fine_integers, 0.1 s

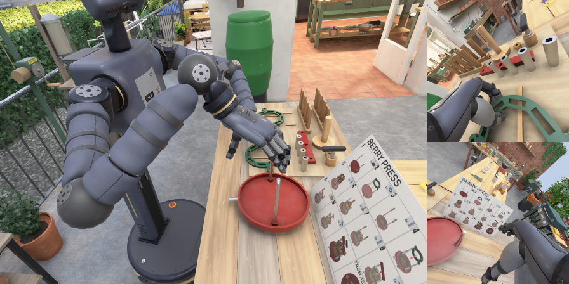R 538 -290 387, 0 0 -100, 100 0 0, 96, tips 15 -12 123, 21 106 124, 4 106 125, -13 107 122, -28 104 102. L 552 203 27, 5 5 -100, -74 -67 -7, 24, tips 15 -28 125, 24 -66 126, 6 -67 125, -10 -40 66, -21 -39 60. Base. Camera 598 -703 745, -28 75 -59, 95 28 -10
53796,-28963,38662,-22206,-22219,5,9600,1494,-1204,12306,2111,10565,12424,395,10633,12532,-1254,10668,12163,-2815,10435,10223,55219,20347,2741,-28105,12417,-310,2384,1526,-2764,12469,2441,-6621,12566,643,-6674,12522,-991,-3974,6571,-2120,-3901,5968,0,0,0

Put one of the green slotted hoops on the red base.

53790,-28964,38670,-22207,-22221,2,9600,1492,-1200,12307,2112,10562,12425,393,10631,12533,-1256,10666,12164,-2816,10434,10224,55212,20339,2745,-28105,12421,-310,710,1720,-4884,11746,2239,-5505,12217,547,-5852,12152,-991,-4074,6371,-2120,-3901,5768,-1,0,1
